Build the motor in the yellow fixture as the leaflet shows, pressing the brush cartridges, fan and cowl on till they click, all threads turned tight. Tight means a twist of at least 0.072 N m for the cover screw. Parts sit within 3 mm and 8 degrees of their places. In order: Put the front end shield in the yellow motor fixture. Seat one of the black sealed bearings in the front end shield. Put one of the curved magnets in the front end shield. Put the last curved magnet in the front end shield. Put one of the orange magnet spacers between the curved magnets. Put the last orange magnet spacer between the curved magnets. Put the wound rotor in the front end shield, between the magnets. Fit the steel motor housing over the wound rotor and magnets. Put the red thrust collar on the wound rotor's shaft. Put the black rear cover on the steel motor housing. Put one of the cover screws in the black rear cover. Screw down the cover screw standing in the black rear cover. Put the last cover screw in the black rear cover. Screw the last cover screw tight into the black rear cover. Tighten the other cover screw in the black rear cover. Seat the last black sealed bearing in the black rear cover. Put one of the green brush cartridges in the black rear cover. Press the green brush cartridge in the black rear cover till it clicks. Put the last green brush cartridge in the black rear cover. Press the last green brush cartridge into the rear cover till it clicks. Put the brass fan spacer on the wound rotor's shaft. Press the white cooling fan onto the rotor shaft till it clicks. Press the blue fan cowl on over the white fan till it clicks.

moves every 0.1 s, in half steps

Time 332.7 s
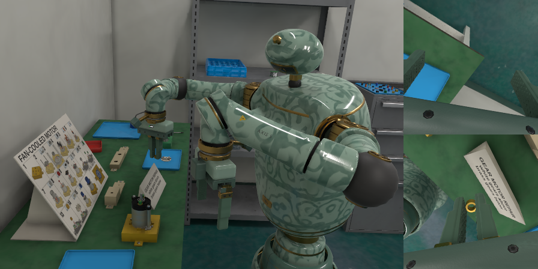C518 R465617528501600501408501540013e478572598 L510598419499600500535500406110e573560389

R485500374498460502500
R486504378498462502500
R488508386498464500500
R488516394498464500500
R490522416498472502500
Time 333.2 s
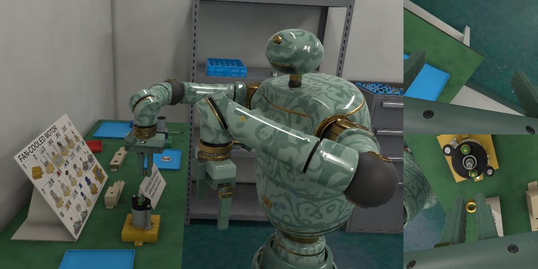C518 R462618500501600501400501510013e475569568 L510598419499600500535500406110e573560389

R493530448498484502500
R495524478498492502500
R497512495
hold
hold
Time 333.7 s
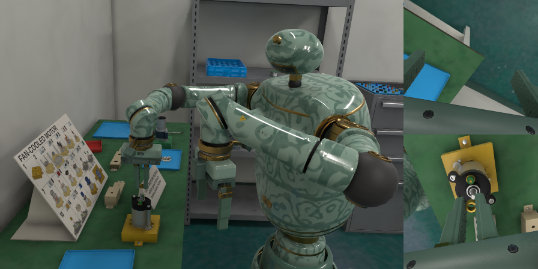C518 R461623490500600500400500498013e476571561 L510598419499600500535500406110e573560389

hold
R500502502
R500506502
R500510502
R500512502
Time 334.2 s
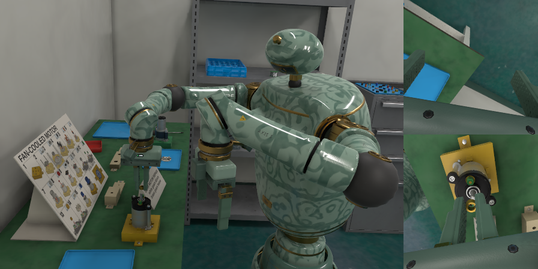C518 R460625491500600500400500499013e476572561 L510598419499600500535500406110e573560389

R498512502
R498510502
R498510502
R500510500
R500510500
